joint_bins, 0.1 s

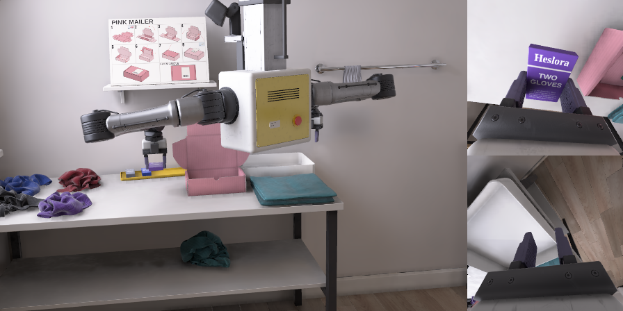R joints 82 114 -97 137 82 -79 83, 219 -489 144, 0 0 -100, -86 -51 0, 34. L joints 77 59 -90 130 78 -86 39, 386 242 121, -1 0 -100, -53 -85 0, 57. Torso joints 315. Base. Camera -1405 1328 591, 75 -63 -21, -64 -76 -3

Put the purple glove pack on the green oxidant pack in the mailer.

128 128 128 128 128 128 127 93 126 119 128 135 125 125 144 149 128 128 128 128
